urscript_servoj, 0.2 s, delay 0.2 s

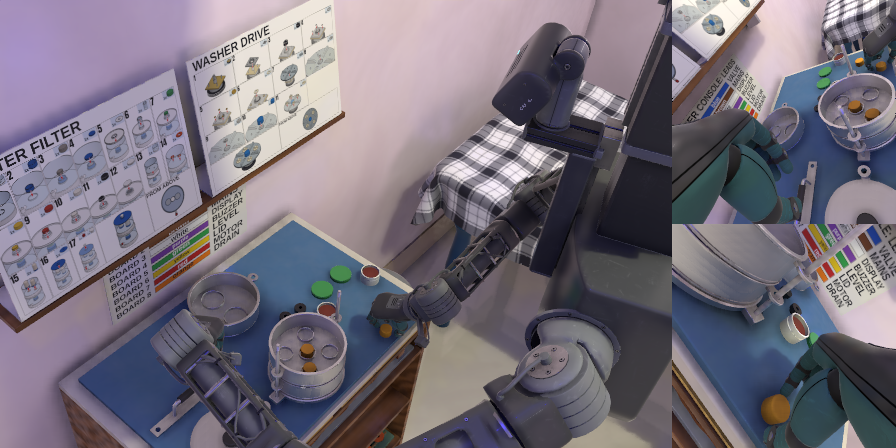R joints 18 42 -72 115 -11 -85 73, 371 -172 33, 0 -28 -96, 100 -5 2, 21, tips 15 21 125, 15 72 126, 6 43 74, -10 40 66. L joints 53 41 -50 79 89 -72 -50, 602 211 247, 0 0 -100, -29 96 0, 26, tips 15 -26 124, 21 -67 126, 4 -67 125, -13 -68 121. Torso joints 456. Base. Camera 156 933 1390, 23 -69 -68, -93 -37 7
servoj([0.3198, 0.7311, -1.2585, 2.0086, -0.1906, -1.4754, 1.2661]) # right
rq_move(198) # right
set_thumb([0.015, 0.021, 0.125]) # right
set_index([0.015, 0.072, 0.126]) # right
set_middle([0.006, 0.043, 0.074]) # right
set_ring([-0.010, 0.040, 0.066]) # right
servoj([0.9297, 0.7231, -0.8656, 1.3804, 1.5448, -1.2614, -0.8691]) # left
rq_move(185) # left
set_thumb([0.015, -0.026, 0.124]) # left
set_index([0.021, -0.067, 0.126]) # left
set_middle([0.004, -0.067, 0.125]) # left
set_ring([-0.013, -0.068, 0.121]) # left
set_torso([0.456])
set_base([0.000, 0.000, 0.0000])

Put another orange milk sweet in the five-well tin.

rq_move(234) # right
set_thumb([0.015, 0.031, 0.125]) # right
set_index([0.015, 0.062, 0.126]) # right
set_middle([0.007, 0.044, 0.074]) # right
rq_move(184) # left
set_middle([0.003, -0.068, 0.125]) # left
